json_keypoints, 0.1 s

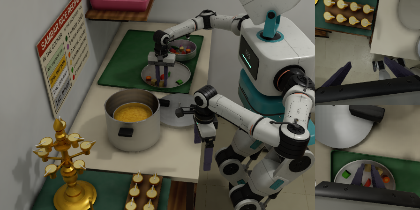R 429 -373 26, 0 0 -100, 93 -38 0, 26. L 390 275 158, 0 0 -100, 0 -100 0, 128. Base. Camera 684 1256 1190, -11 -78 -62, -99 16 -3
{"right": {"points": [428.9, -372.7, 145.7, 407.7, -364.3, 25.6, 450.7, -381.8, 25.8]}, "left": {"points": [389.6, 275.1, 278.1, 389.7, 201.0, 158.2, 389.6, 349.0, 158.0]}, "base": [0.0, 0.0, 0.000]}

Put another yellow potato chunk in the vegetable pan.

{"right": {"points": [428.9, -372.5, 141.1, 410.5, -364.9, 21.1, 448.4, -380.4, 21.2]}, "left": {"points": [389.6, 275.2, 278.1, 389.7, 201.1, 158.2, 389.6, 349.1, 158.0]}}
